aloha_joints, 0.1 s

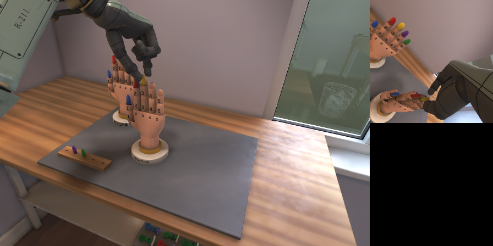R joints 0 25 110 -24 -95 -9, 677 -87 1022, 0 -39 -92, 99 -15 6, 5, tips 19 39 148, 21 73 150, 8 52 89, -13 49 80. Torso joints 656. Base. Camera 220 -391 1206, 80 32 -52, 40 -91 6
[-0.006, 0.434, 1.928, -0.418, -1.654, -0.158, 0.04, 0.019, 0.039, 0.148, 0.021, 0.073, 0.150, 0.008, 0.052, 0.089, -0.013, 0.049, 0.080, 0.656, 0.000, 0.000, 0.000]

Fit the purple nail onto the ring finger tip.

[-0.006, 0.445, 1.934, -0.419, -1.669, -0.165, 0.04, 0.019, 0.038, 0.148, 0.021, 0.074, 0.150, 0.008, 0.052, 0.090, -0.013, 0.049, 0.079, 0.656, 0.000, 0.000, 0.000]
